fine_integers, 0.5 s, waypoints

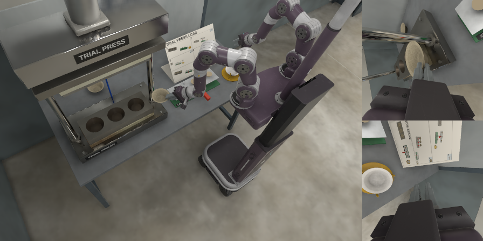R 494 -185 1063, 70 0 -71, 71 0 70, 16. L 373 443 1015, 60 49 -64, -49 -41 -77, 7. Base. Camera -354 948 2209, 40 -34 -85, -56 -82 7
49397,-18539,106317,17614,17690,7221,1580,37330,44341,101468,-20872,9780,-4673,684,0,0,0

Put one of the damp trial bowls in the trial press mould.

49399,-18500,106323,17614,17687,7203,1580,41422,55969,102259,-21556,8424,-3946,19,-1,-6,0
